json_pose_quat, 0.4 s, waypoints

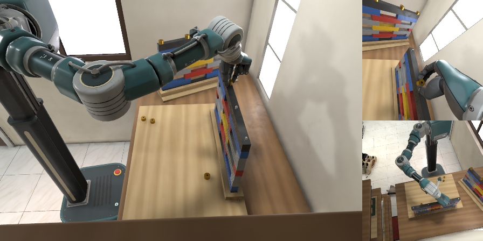R 674 -183 298, -1 -1 -100, 73 68 -2, 14, tips 14 33 124, 24 62 125, 6 63 124, -10 40 62, -21 39 56. Base. Camera 417 -797 743, 11 71 -70, 99 -17 -2
{"arm": {"position": [0.674, -0.183, 0.298], "rotation": [0.003, -0.398, -0.917, 0.008], "gripper": 0.014, "thumb": [0.014, 0.033, 0.124], "index": [0.024, 0.062, 0.125], "middle": [0.006, 0.063, 0.124], "ring": [-0.010, 0.040, 0.062], "little": [-0.021, 0.039, 0.056]}, "base": [0.000, 0.000, 0.000]}

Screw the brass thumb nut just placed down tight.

{"arm": {"position": [0.675, -0.181, 0.298], "rotation": [0.004, -0.707, -0.707, 0.006], "gripper": 0.000, "thumb": [0.016, 0.046, 0.119], "index": [0.023, 0.055, 0.123], "middle": [0.006, 0.055, 0.122], "ring": [-0.010, 0.041, 0.057], "little": [-0.021, 0.040, 0.052]}, "base": [-0.001, 0.000, 0.000]}
